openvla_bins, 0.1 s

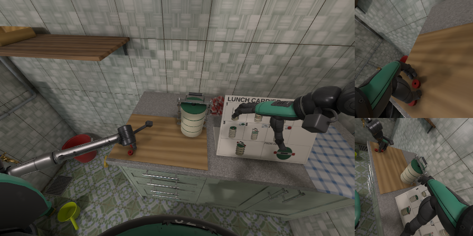R 249 44 415, 0 71 71, -57 -58 58, 96, tips 15 -33 109, 21 126 110, 3 127 111, -13 127 108, -30 122 87. L -236 138 674, 2 70 71, 64 54 -55, 39, tips 15 -20 124, 24 -74 125, 6 -74 125, -10 -40 66, -21 -39 59. Base. Head 8 45. Camera 1507, 0 -71 -71

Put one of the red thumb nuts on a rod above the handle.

128 128 128 128 128 128 255 128 128 128 128 128 128 128 128 128 128 128 128 128 128 128 128 128 128 128 128 128 92 128 124 128 128 132 129 128 132 129 128 128 128 128 128 128 128 128 128 128 128
